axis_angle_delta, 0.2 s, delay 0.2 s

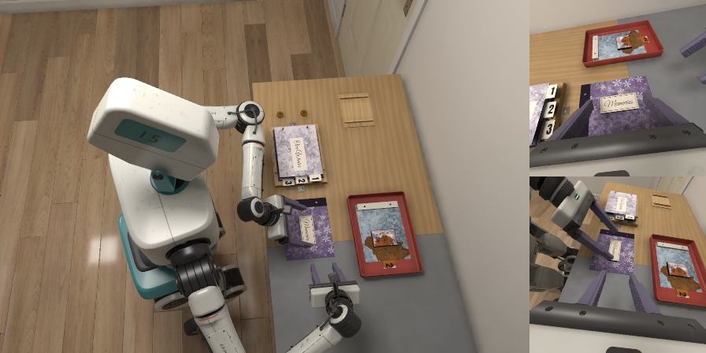R 397 -301 909, 19 64 -74, 96 -29 0, 54. L 409 -144 853, 64 -19 -74, -29 -96 0, 116. Base. Camera 108 -504 2193, 17 39 -91, 93 -37 1

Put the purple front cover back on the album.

right position: 0.0 0.0 0.0
left position: 1.0 -0.3 -2.1; rotation: -0.56 0.33 -0.76 0.2
base: 0.0 0.0 0.0
